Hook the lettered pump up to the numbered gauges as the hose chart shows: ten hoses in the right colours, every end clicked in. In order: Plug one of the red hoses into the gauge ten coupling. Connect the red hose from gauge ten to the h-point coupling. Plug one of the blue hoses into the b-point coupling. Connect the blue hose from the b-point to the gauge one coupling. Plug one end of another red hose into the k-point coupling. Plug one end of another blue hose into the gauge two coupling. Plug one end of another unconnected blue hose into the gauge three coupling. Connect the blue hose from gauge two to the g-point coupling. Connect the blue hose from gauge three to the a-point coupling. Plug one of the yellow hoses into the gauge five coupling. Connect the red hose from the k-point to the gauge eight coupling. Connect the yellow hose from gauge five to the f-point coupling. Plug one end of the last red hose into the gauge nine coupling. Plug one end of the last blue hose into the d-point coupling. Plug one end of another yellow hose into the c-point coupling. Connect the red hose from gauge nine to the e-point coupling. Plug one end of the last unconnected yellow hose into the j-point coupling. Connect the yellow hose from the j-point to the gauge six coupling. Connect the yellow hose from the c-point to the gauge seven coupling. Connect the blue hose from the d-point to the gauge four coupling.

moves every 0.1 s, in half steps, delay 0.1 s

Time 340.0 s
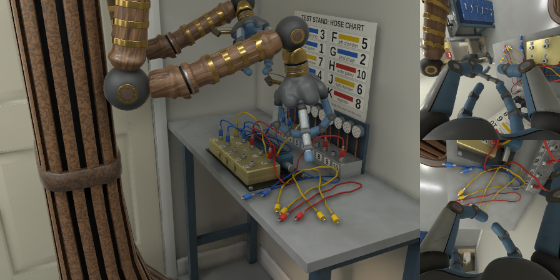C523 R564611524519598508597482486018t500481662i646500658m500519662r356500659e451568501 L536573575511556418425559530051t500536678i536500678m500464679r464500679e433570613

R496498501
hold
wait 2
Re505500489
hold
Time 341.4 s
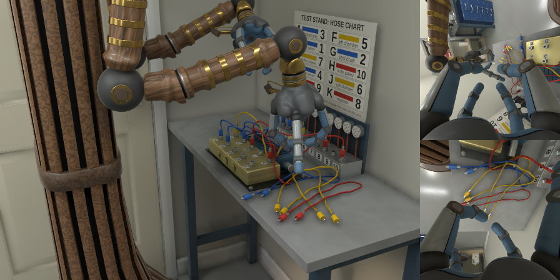C523 R559619518516599506596486475018t500481662i646500657m500519662r356500659e447567497 L536573576511556418425558530051t500536678i536500678m500464679r464500679e433570613

R459566447497532510500e478494485
R459566447497532510500e480494485
R461566447499530510500e485494490
R463562450499528510500e488496489
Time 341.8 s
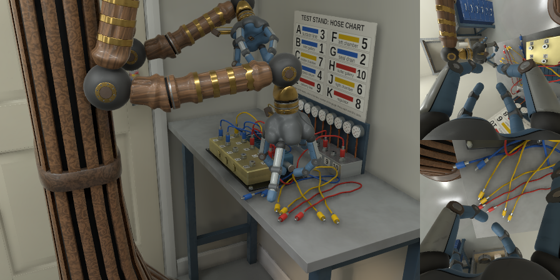C523 R550634507508600502588494452018t500481662i646500657m500519662r356500659e441566494 L536573576511556418425559530051t500536678i536500678m500464679r464500679e433570613

R466554456497526508500e493498493
R473542465497520506500e496498499
R481530476499514504500
R488518489500506502500
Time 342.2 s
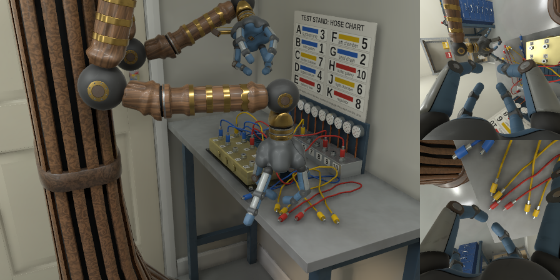C523 R543646497501600500577499436018t500481662i646500657m500519662r356500659e438565493 L536573575511556418425558530051t500536678i536500678m500464679r464500679e433570613

R496508497
R498502498500500500500
R498500500
hold
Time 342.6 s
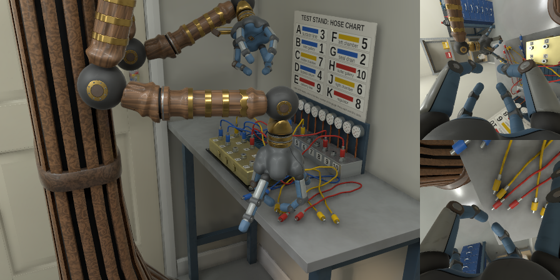C523 R542649495500600500575500434018t500481662i646500657m500519662r356500659e438565493 L536573575511556418425558530051t500536678i536500678m500464679r464500679e433570613

hold
R505520507
R510542515500502500500
R510544513
R505536505
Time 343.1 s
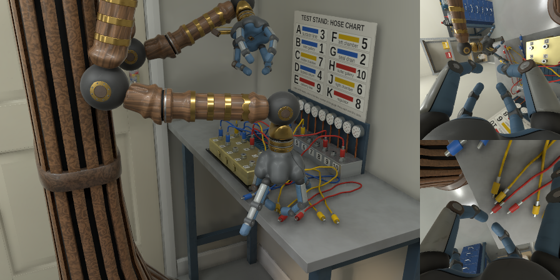C523 R543654497500600500574500433018t500481662i646500657m500519662r356500659e440566494 L536573575511556418425559530051t500536678i536500678m500464679r464500679e433570613

R498530502
R496524501
R498512500
R498502500
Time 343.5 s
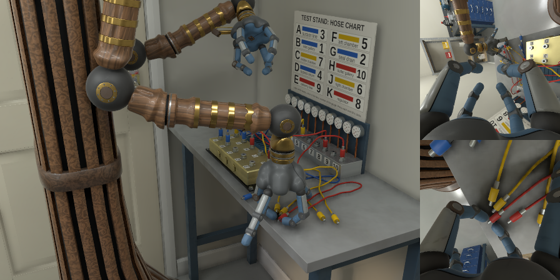C523 R544662498500600500574500433018t500481662i646500657m500519662r356500659e443566494 L536573575511556418425558530051t500536678i536500678m500464679r464500679e433570613

hold
hold
Rt500504501m500496501r498500498
hold
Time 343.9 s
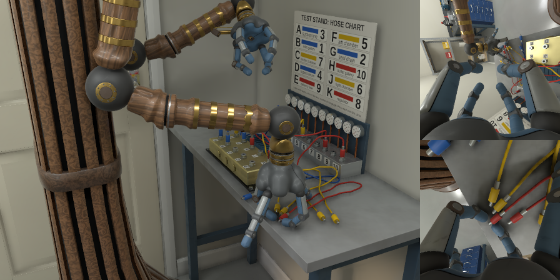C523 R544662498500600501574500433018t500481662i646500657m500519662r356500659e442566494 L536573575511556418425558530051t500536678i536500678m500464679r464500679e433570613

Rt500505500m500496500
Rt500505500m500495500
Rt500505500m500495500
Rt500503497i498500501m500494496r498500498
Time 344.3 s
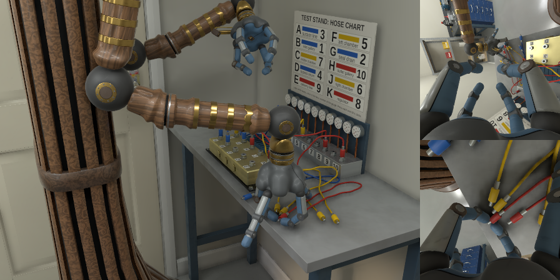C523 R544662498500600500574500433009t500486663i646500657m500514663r357500660e442566494 L536573576511556418425559530051t500536678i536500678m500464679r464500679e433570613

Rt500511491i494500506m500483487r501500501
Rt500517485i493500506m500475477r505500504
Rt500518485i492500506m500474476r508500506
Rt500515487i492500506m500477479r509500507
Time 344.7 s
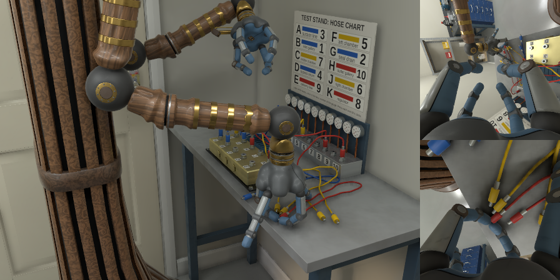C523 R544662498500600501574500433000t500490661i645500658m500510661r359500662e442566494 L536573575511556418425558530051t500536678i536500678m500464679r464500679e433570613

Rt500513490i492500506m500479483r508500506
Rt500510493i492500506m500484487r508500505
Rt500511491m500481485
R498498498t500513489i492500506m500478481r504500502 L510504499
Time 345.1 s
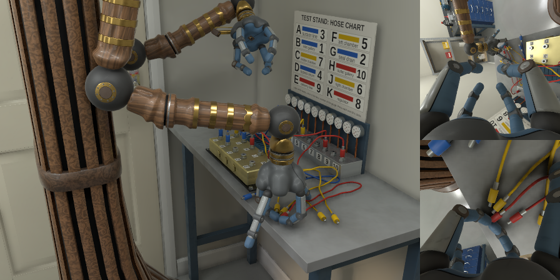C523 R544662498501600501574500433000t500491660i641500661m500509661r369500670e442566494 L536573576511556418425559530051t500536678i536500678m500464679r464500679e433570613

R498492498t500514488m500478480r506500503 L532516496
R498480500t500514489i492500506m500478481r507500504 L554526495
R497464504t500511492i492500505m500483486r508500504 L568532495
R497448510500498500500t500507495i492500505m500488491r508500504 L568532493
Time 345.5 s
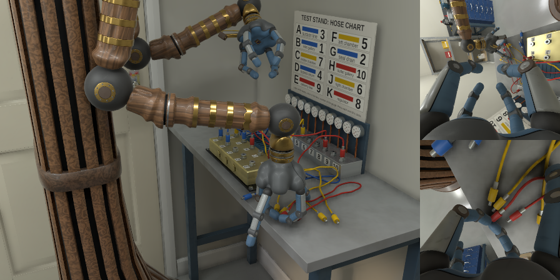C523 R544659498500600501574500433000t500491661i636500665m500509661r376500673e442566494 L543576575510556418425558530051t500536678i536500678m500464679r464500679e439570613

R498432518506494499500t500508494i492500505m500487490r505500502 L555530491
R502432528512486496500t500510492i492500505m500484487r504500501 L535524491
R509446537520480495500t500512490i492500504m500482484 L515516490
R514458543524476495500t500513488i492500504m500479481 L503510492
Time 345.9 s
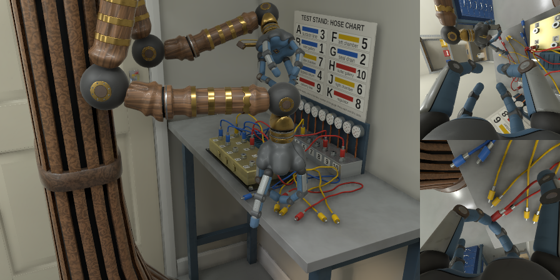C523 R544646502502600505578502437000t500491662i626500671m500509662r384500677e439565493 L556583573510555417425558530051t500536678i536500678m500464679r464500679e449568613

R518462544525474493500t500515486i493500504m500477478 L499506494
R518466544525474493500t500517485m500474475 L497504496
R518466542525474493500i496500502 L498502498
R516466542527474492500 L498502498
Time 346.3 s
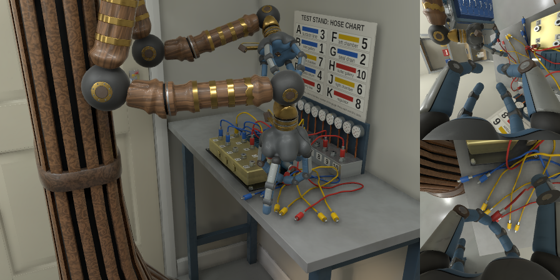C523 R548638512504597523589507454000t500491662i618500676m500509662r385500677e441566493 L557585571510556418425558530051t500536678i536500678m500464679r464500679e449568613

R516466542527474492500 L497502496
R518466542525474493500
R516464544526474495500 L498500498
R516466542526476495500 L498502498
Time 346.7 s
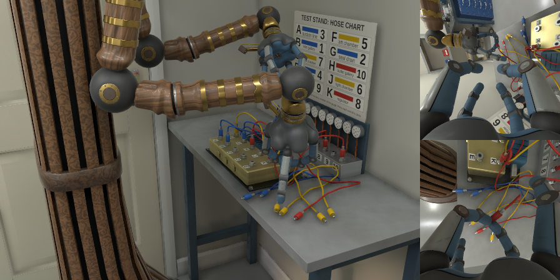C523 R553630522503591542596508475000t500492662i615500677m500509662r385500677e446567493 L557586570511556418425558530051t500536678i536500678m500464679r464500679e448568613

R518466542525476493500 L497502496
R518466544525474493500 L497502496
R516466544525474493500t500514487i499500501m500478479r501500501 L498502498
R516466542523476493500t500513488m500478480 L498502498
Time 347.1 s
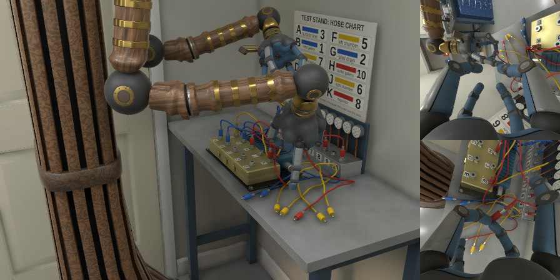C523 R557622533498581559600505496000t500492662i615500677m500509662r385500677e454569494 L557587570511556418425558530051t500536678i536500678m500464679r464500679e448568612

R512464543522478495500t500511490m500481483 L497502496
R507466539516484496500t500513488m500478480 L497504494
R501468534t500515486i500500499m500476477r499500500 L499510490
R495476523m500477478 L499520480
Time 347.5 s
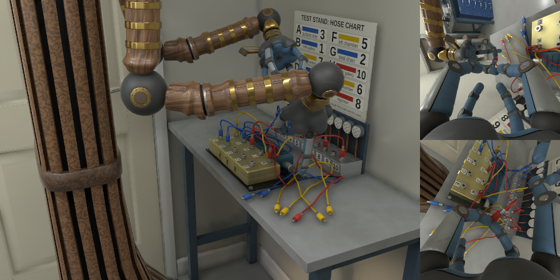C523 R560614542491571569599500512000t500491662i614500678m500509662r386500678e462570495 L557588569511556418425558530051t500536678i536500678m500464679r464500679e448568612

R493488511t500511490i498500501m500481484r503500501 L502532467
Rt500507493m500487489r503500501 L501534464
R498500500502500500500t500507494i499500501m500488490r502500500 L502530467
Ri501500500r499500499 L501522478
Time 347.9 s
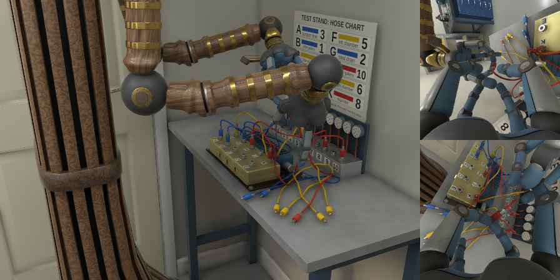C523 R560611546491571570599500513000t500491662i613500678m500509662r387500678e462570495 L558594562510556418425558530051t500536678i536500678m500464679r464500679e447568611

R498498500r498500499 L499512490
L498504498
hold
Ri501500499r499500500 L496498501
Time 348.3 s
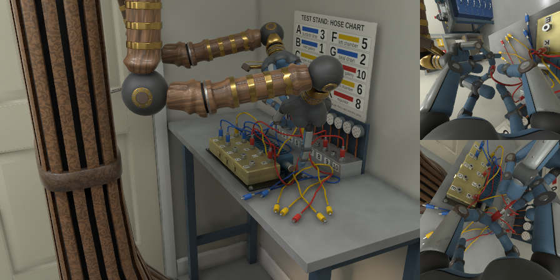C523 R560611545491571570599500513000t500491662i614500678m500509662r386500677e462570495 L558597559510556418425558530051t500536678i536500678m500464679r464500679e447568611

hold
hold
L500512486t500496500i496500500m500505500r505500500
L501526474
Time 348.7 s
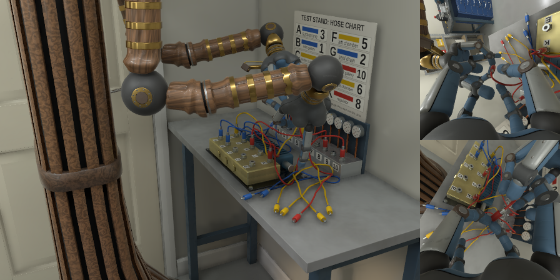C523 R560611545491571570599500513000t500491662i615500677m500509662r385500677e462570495 L558598558511556418425559530051t500535678i536500678m500464679r465500679e447568611

L500528470t500496500i496500500
L500524472t500496500i496500500m500505500r505500500
L501520480t500496500i496500500m500505500r505500500
L498512488t500496500i496500500m500505500r505500500
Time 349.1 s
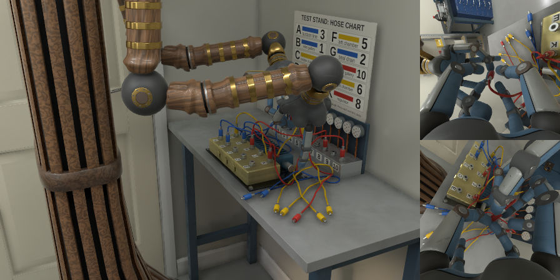C523 R560611545491571570599500513000t500491662i615500677m500509662r385500677e462570495 L559604552510556418425558530040t500530679i531500679m500470679r470500679e447568610

L497504496t500496500i496500500m500505500r505500500
Lt500496500i496500500m500505500r505500500
Lt500496500i496500500m500505500r505500500
L498498500t500496500i495500500m500505500r505500500
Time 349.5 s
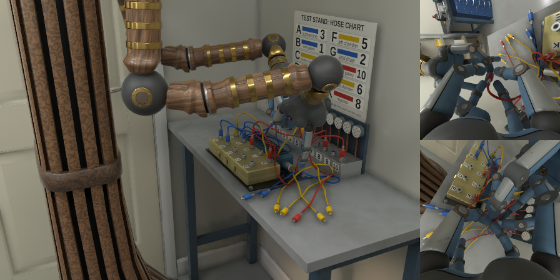C523 R560611545491571570599500513000t500491662i615500677m500509662r385500677e462570495 L559605551511556418425558530029t500525679i526500679m500476679r476500679e447568610

Lt500496500i495500500m500505500r505500500
Lt500496500i495500500m500505500r505500500
Lt500496500i495500500m500506500r506500500
Lt500496500i495500500m500506500r506500500
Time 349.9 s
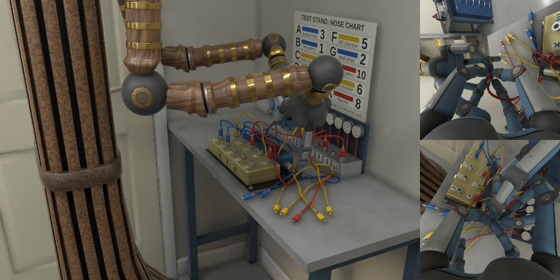C523 R560611545491571570599500513000t500491662i615500677m500509662r385500677e462570495 L559605551511556418425558530019t500520679i521500679m500481679r482500679e447568610

Lt500496500i495500500m500506499r506500499
Lt500496500i495500500m500506499r501500499
Lt500501500i494500500m500501499
Lt500494497i491500495m500510495r511500495
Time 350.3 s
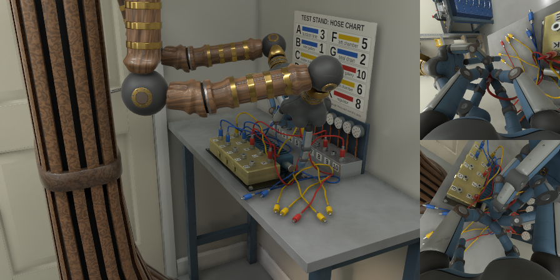C523 R560611545491571570599500513000t500491662i615500677m500509662r385500677e462570495 L559605551511556418425558530012t500517679i517500680m500485680r484500680e447568610

L496500501t500484490i477500484m500525483r527500484
Lt500478486i470500477m500532477r534500477
Li471500479
Lr531500478
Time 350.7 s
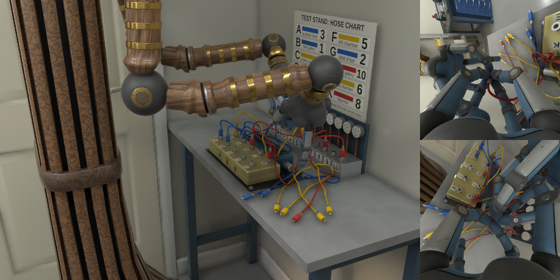C523 R560611545491571570599500513000t500491662i615500677m500509662r385500677e462570495 L559605551511556418425558530008t500515678i515500678m500487679r487500679e447568610

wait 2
R498500500t500504497m500494495
R498500498t500501500m500499500
R498502498t500499500m500501500
R499504496t500498500m500502500 Lt500478485i468500476m499534475r535500474
R500512484t500497500m500503500 Lt500478486i469500477m499533476r534500476
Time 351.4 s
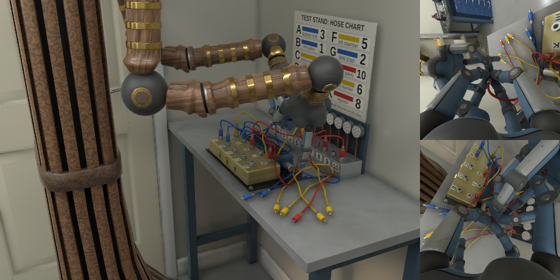C523 R560612545491571570599500513000t500490663i615500677m500510662r385500677e462570495 L559606551511556418425558530008t500515678i515500678m500487678r487500679e447568610

R502518469t500497500m500504500 Lt500480488i471500480m499530479r531500479
R504500451t500493500i513500494m500507500r487500493 Li472500480
R506476441i520500489r481500489 Lr531501478
R506466441i523500486m500505501r477500486
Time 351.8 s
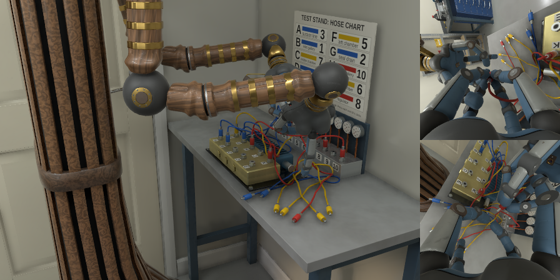C523 R561613536491570570599500513011t500485663i622500674m500515662r379500675e463570495 L559605551511556418425558530008t500515678i514500678m500487678r487500679e447568610

R507466447t500498500i516500489r481500487
R505472459i512500491
R501482474i507500494r493500494
R500488486r496500497
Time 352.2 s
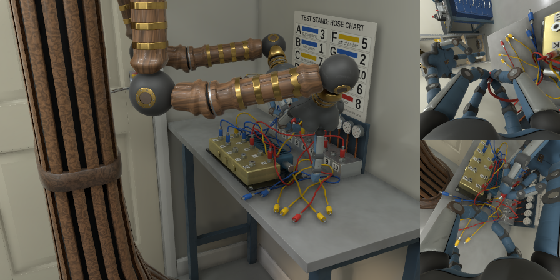C523 R562607525491571570599499513017t500481662i643500660m500518663r358500660e466570496 L559605551511556418425558530008t500515678i514500678m500487678r486500679e447568610

R499492494i502500498
Ri504500496r499500499
hold
hold
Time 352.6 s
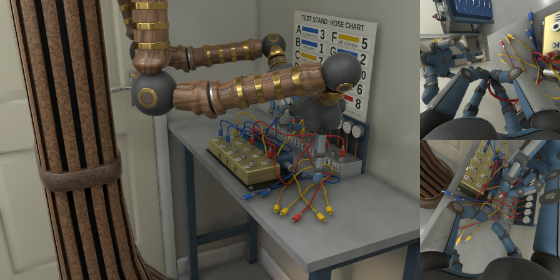C523 R563605524491571570599500513018t500481662i643500660m500518663r355500659e467570496 L559605551511556418425558530008t500515678i514500678m500487678r486500679e447568610

Ri505500496r496500496
Rr495500496
R496498503i503500497
hold
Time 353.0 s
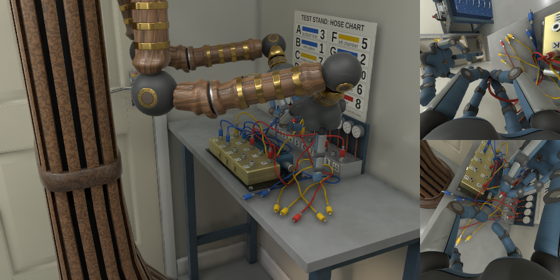C523 R563605524491571570599500513018t500481662i646500657m500518663r356500659e467570496 L559605551511556418425558530008t500515678i514500678m500487678r487500679e447568610

Rr499500499
hold
hold
L501496504502492502500
L505496505505484507500
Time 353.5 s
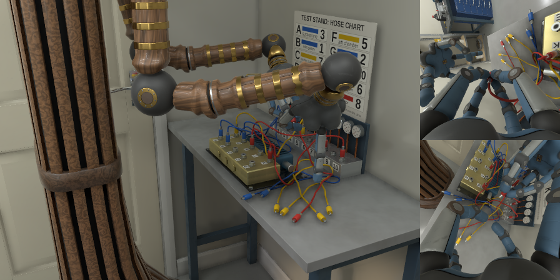C523 R562605524491571570599500513018t500481662i646500657m500518663r354500657e467570496 L559605551511556418424558530008t500515678i514500678m500487678r486500679e447568610

L507496507506478511500
L509494509506474511500t499478485i470500478m499532477r533500476
L511494509508472513500t499479486i471500479m499531478r532500477
L513494508508470515500t500477485i468500476m500534474r535500474
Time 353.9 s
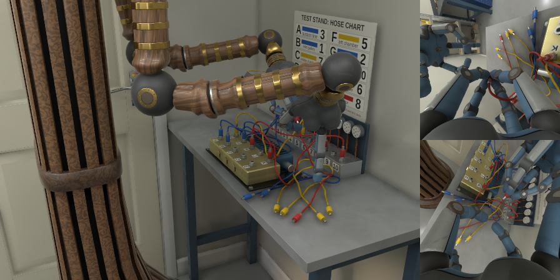C523 R562605524491571570599500513018t500481662i646500657m500518663r354500657e467570496 L562605552520561424415550518008t500515678i514500678m500487678r487500679e444569610

L513494508508468513500t500475482i464500472m500538470r539500469
L512494511510468513500t500472480i461500468m500541466r542500465
L512494511510468515500
L513494508508470515500
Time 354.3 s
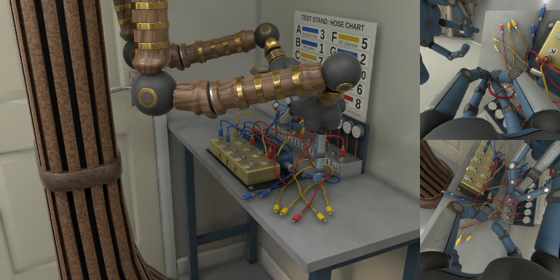C523 R562605524491571570599500513018t500481662i646500657m500518663r354500657e467570496 L566604555530569434408539499008t500515678i514500678m500487678r487500679e442569609

L515494508508470513500r542500466
L515494510508468513500
R492504503496504503500 L513496510508468515500
R488510504495506505500 L513498510510470515500
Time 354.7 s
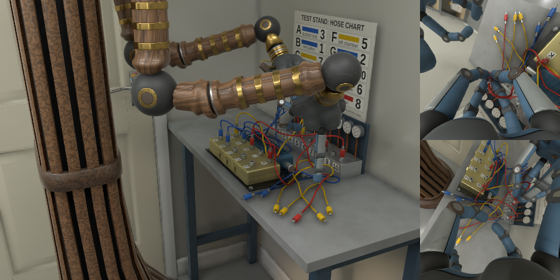C523 R562606524491571570599500512018t500481662i646500657m500518663r354500657e467570496 L570604557536577447407529479008t500515678i514500678m500487678r487500679e443569608

R486512502493508505500 L518500512510470515500
R486514502490510503500 L520502513510470513500
R484518502491512505500 L518504514510470515500
R480520505489512508500 L520504513508468515500
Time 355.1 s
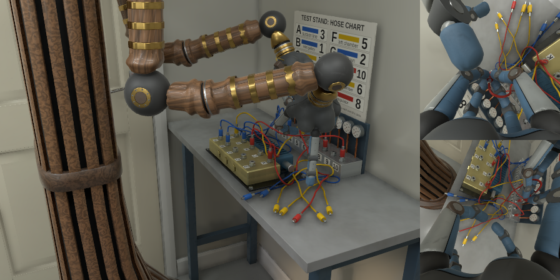C523 R560609524493575566600505505018t500481662i646500657m500518663r354500657e463570495 L575605560537584461411521459008t500515678i514500678m500487678r487500679e447568607

R480522505489512508500 L522506515508468515500
R480522505489514506500 L522508517510470515500
R480524503487514506500 L524508517510470513500
R478524503487514508500 L524510517508470513500e543484478
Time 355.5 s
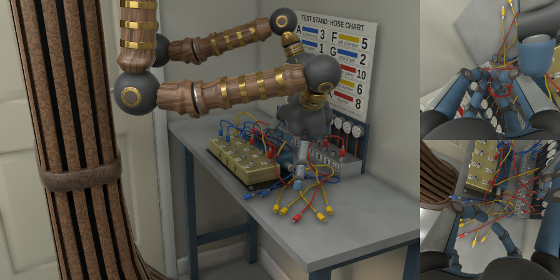C523 R556615525495580560599511494018t500481662i646500657m500518663r354500657e458569495 L581607564535590476421514440008t500515678i514500678m500487678r487500679e455566604

R480522505487514508500 L524514517508470515500e549482477
R480524503487514508500 L526516517510470515500
R480524503489514508500 L529516520510468515500
R480522505489514506500 L529514520508468515500
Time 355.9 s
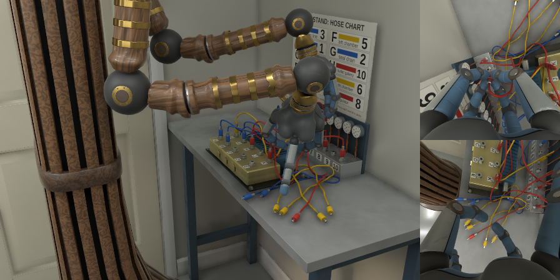C523 R552621525495585552597516482018t500481662i646500657m500518663r354500657e452568494 L587611568528595489436511424008t500515678i514500678m500487678r487500679e465562600

R478522505487514506500 L529516520510470515500
R480524505487514508500 L529520520510470515500
R480524503487514508500 L529532520508472513500
R480524505487514508500 L529548520507476509500
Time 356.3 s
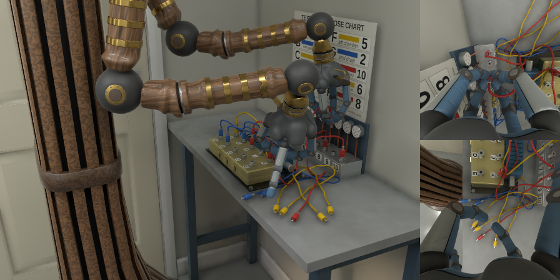C523 R549627525495590544593520470018t500481662i646500657m500518663r354500657e448568493 L594616573518598502455510411008t500515678i514500678m500487678r487500679e478556596

R480524505487514508500 L522560515505486505500
R480524503487514508500 L511564509
R478522503487514506500 L503554506
R478522505489514506500 L499536504
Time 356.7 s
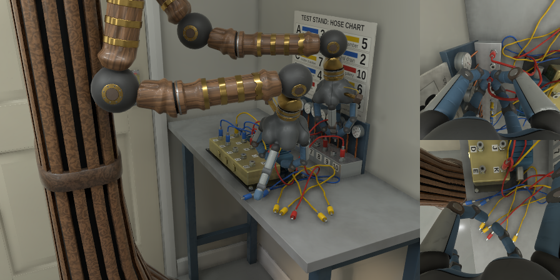C523 R545633526494593536588522458018t500481662i646500657m500518663r354500657e445567493 L599630575512599506463510408008t500515678i514500678m500487678r487500679e488550594

R480524505489512508500 L496518501
R482524502487514508500 L496510501t500475482i464500471m500538469r539500469
R482524504487514508500 Lt500480487i470500479m500532477r532500477
R480524505487514508500 Lt500481488i472500480m500531479r531500478
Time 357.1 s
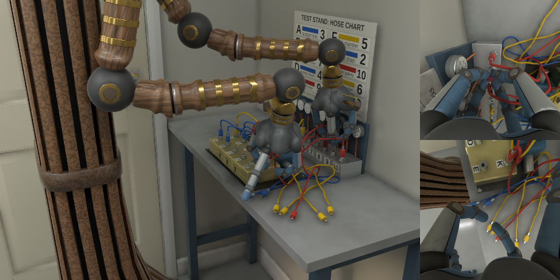C523 R541638526492596528581523446018t500481662i646500657m500518663r354500657e443566493 L599634575513599506462510408008t500515678i514500678m500487678r487500679e488550594

R482522504489512506500
R482520502489512506500 Lm500531478
R484520502489512508500
R486518504491510505500
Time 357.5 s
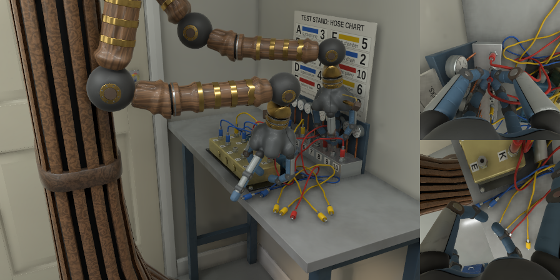C523 R537644527488597520574522437018t500481662i646500657m500518663r354500657e443566494 L599634575514599506462510408008t500515678i515500678m500487679r487500679e488550594

R488514504492508503500
R488512502494506503500
R492508501496504503500
R494506501496502503500
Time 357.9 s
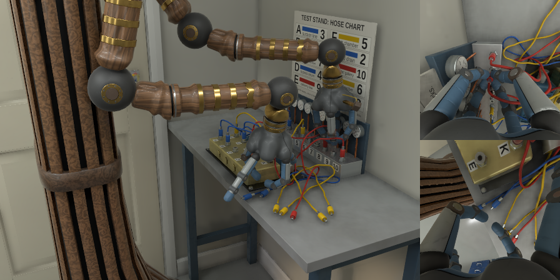C523 R535647527486598516569521431018t500481662i646500657m500518663r354500657e443566494 L599634575514599506462510408008t500515678i515500678m500487679r487500679e488550594

R496504503
R496504503500502500500
hold
R498500500500500500500
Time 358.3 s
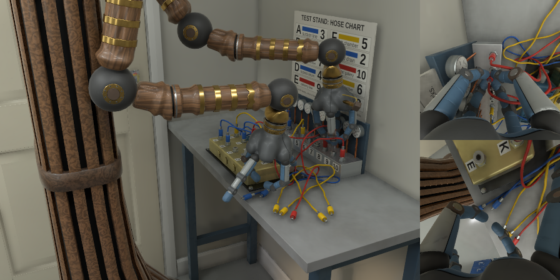C523 R535649527485598515568521430018t500481662i646500657m500518663r354500657e444567494 L599634575514599506462510408008t500515678i515500678m500487679r487500679e488550594

hold
hold
R499512504500506500500 L496506501
R499524510500514500500 L494514501
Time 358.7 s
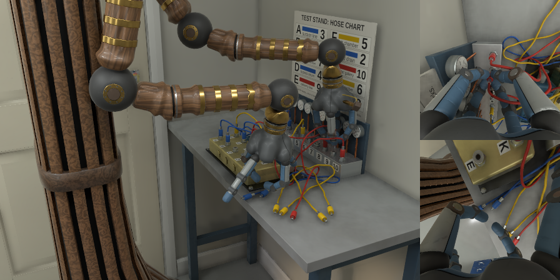C523 R535649527485598515568521430018t500481662i646500657m500518663r354500657e444567494 L599634575514599506462510408008t500515678i515500678m500487679r487500679e488550594

R500530514500516500500 L494516503
R500534512500514498500 L496512503
R499530508500508498500 L498508500
R495524507 L498508500t500479486i469500478m500533476r533500476
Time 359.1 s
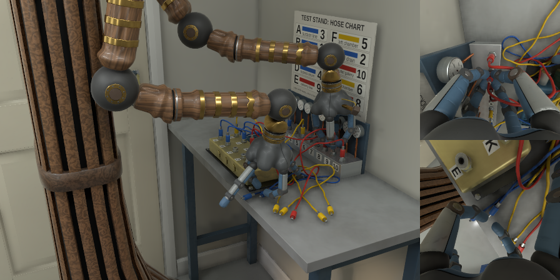C523 R536656530487598516560521423018t500481662i646500657m500518663r354500657e445567496 L598638576513599506462510408008t500515678i515500678m500487679r487500679e488550594

R495520505 Lt500476484i466500474m500536472r537500472
R497518504 Lt500474481i462500470m500540468r540500468
R496512503i499500501 Lt500472480i461500468m500541466r542500466
hold
